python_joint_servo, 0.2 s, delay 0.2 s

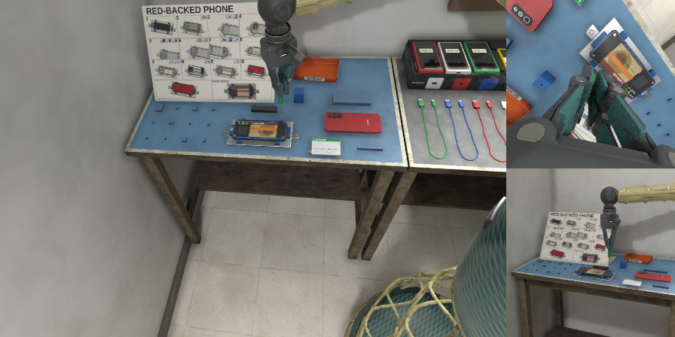R joints 95 38 85 99 94 88 -94, 764 -112 973, -1 0 -100, 42 91 -1, 6. Torso joints 643. Base. Camera 271 425 1585, 46 -37 -81, -72 -69 -9
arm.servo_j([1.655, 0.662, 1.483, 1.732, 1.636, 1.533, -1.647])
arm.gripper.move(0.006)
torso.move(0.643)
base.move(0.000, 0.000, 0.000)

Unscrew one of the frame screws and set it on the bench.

arm.servo_j([1.654, 0.651, 1.470, 1.661, 1.632, 1.524, -0.873])
arm.gripper.move(0.000)
torso.move(0.644)
